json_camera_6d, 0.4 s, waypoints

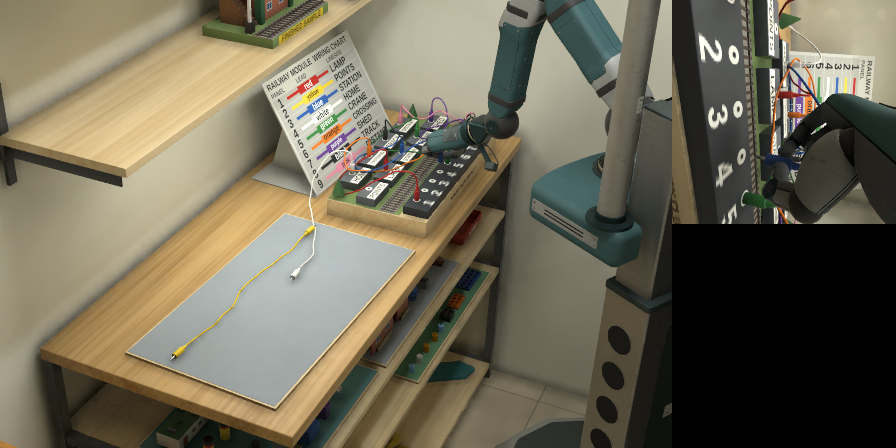R 247 -163 2530, -2 28 96, -100 -9 1, 1, tips 17 34 106, 19 56 109, 6 45 62. Base. Camera 2102, 0 -85 -52
{"arm": {"position": [0.247, -0.163, 2.530], "rotation": [-0.092, 0.956, -0.278, -0.996, -0.094, 0.007], "gripper": 0.001, "thumb": [0.017, 0.034, 0.106], "index": [0.019, 0.056, 0.109], "middle": [0.006, 0.045, 0.062]}, "base": [0.000, 0.000, 0.000]}

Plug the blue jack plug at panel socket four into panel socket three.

{"arm": {"position": [0.231, -0.151, 2.499], "rotation": [-0.001, 0.979, -0.202, -0.995, -0.021, -0.095], "gripper": 0.000, "thumb": [0.018, 0.039, 0.104], "index": [0.020, 0.050, 0.105], "middle": [0.006, 0.045, 0.062]}, "base": [0.000, 0.000, 0.001]}
